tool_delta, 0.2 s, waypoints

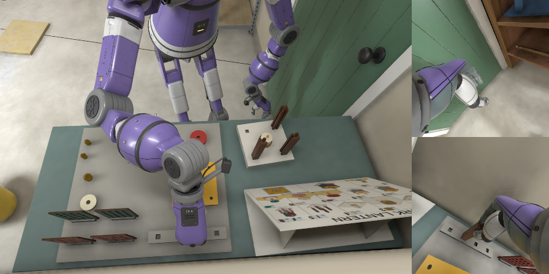R -7 611 66, 0 100 1, 6 1 -100, 6, tips 15 30 124, 16 60 125, 7 43 69, -10 41 61. L 321 1101 722, -8 100 2, -97 -8 24, 40, tips 15 -19 124, 21 -74 125, 4 -74 125, -12 -75 122. Base. Camera 1572, 2 89 46, 100 -2 0

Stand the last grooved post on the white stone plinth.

R500500484500500500494t501512497i502488496m500500498r500501498 L500500500500500500501t500500500m500500500r500500500 B500500500
